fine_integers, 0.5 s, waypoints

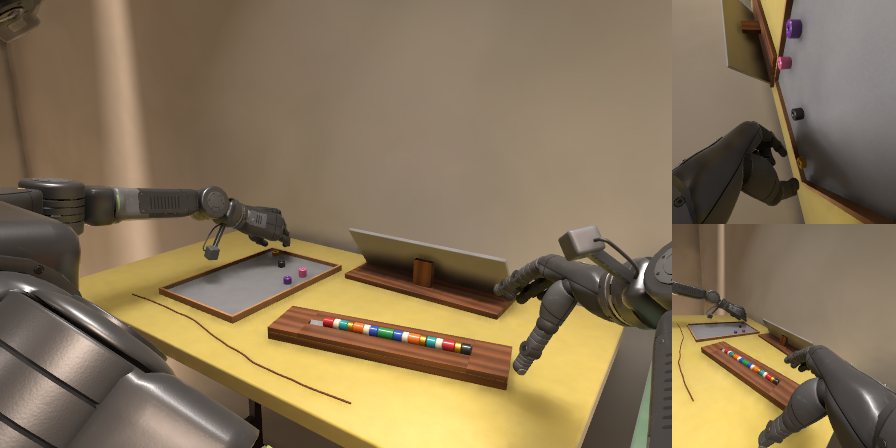R 546 -292 134, 1 58 -81, 81 47 35, 96, tips 15 -12 123, 21 106 124, 4 106 125, -13 107 122, -28 104 102. L 814 369 38, 69 40 -60, -50 87 0, 21, tips 15 -22 125, 15 -72 125, 6 -44 74, -10 -41 66, -21 -39 59. Base. Camera -7 -450 407, 76 59 -27, 61 -79 0
54552,-29199,13437,-12590,-24556,-7906,9600,1495,-1205,12306,2111,10567,12423,396,10634,12532,-1254,10670,12162,-2814,10436,10222,81353,36858,3817,-5767,21598,2863,2142,1539,-2159,12474,1532,-7205,12541,606,-4398,7419,-951,-4064,6586,-2098,-3897,5944,0,0,0

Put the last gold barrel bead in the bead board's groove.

54576,-29181,13428,-12587,-24547,-7906,9600,1492,-1200,12307,2112,10562,12425,393,10631,12533,-1256,10666,12164,-2816,10434,10224,81263,36787,2167,-5761,21593,2877,1245,1539,-2759,12474,1532,-6705,12541,598,-4402,7379,-954,-4072,6537,-2118,-3942,5903,11,7,-2
